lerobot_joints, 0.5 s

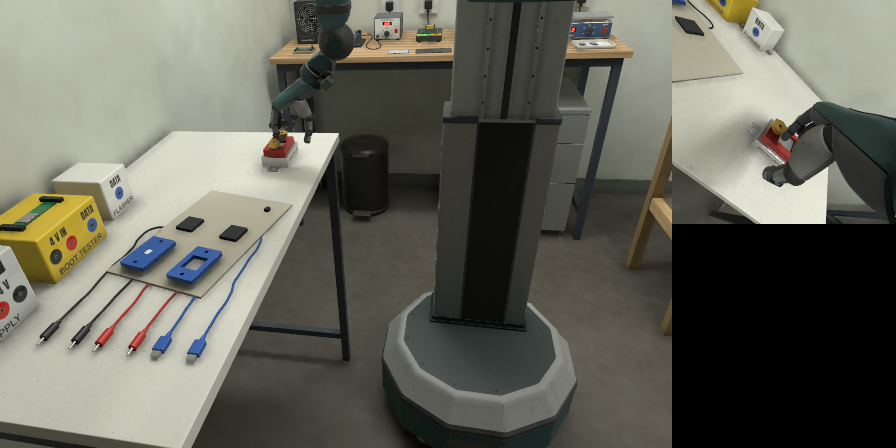R joints 87 67 115 -38 0, 100 -467 912, 0 0 -100, 5 -100 0, 32, tips 15 14 125, 15 79 125, 6 44 74. Torso joints 892. Base. Camera 1100 -109 1334, -82 -22 -53, -22 97 -7
{"j1.pos": 86.9, "j2.pos": 66.7, "j3.pos": 114.7, "j4.pos": -38.4, "j5.pos": 0.1, "grip.pos": 33, "thumb_x.pos": 14.9, "thumb_y.pos": 14.4, "thumb_z.pos": 124.6, "index_x.pos": 14.5, "index_y.pos": 78.9, "index_z.pos": 125.2, "middle_x.pos": 6.0, "middle_y.pos": 43.5, "middle_z.pos": 74.1, "t1.pos": 891.6, "forward.pos": 0.0, "left.pos": 0.0, "turn_left.pos": 0.0}

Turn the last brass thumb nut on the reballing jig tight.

{"j1.pos": 83.5, "j2.pos": 67.2, "j3.pos": 111.5, "j4.pos": -35.8, "j5.pos": -0.2, "grip.pos": 34, "thumb_x.pos": 14.9, "thumb_y.pos": 13.9, "thumb_z.pos": 124.6, "index_x.pos": 15.2, "index_y.pos": 79.6, "index_z.pos": 125.8, "middle_x.pos": 6.2, "middle_y.pos": 43.5, "middle_z.pos": 73.4, "t1.pos": 891.5, "forward.pos": -0.1, "left.pos": 0.0, "turn_left.pos": 0.0}
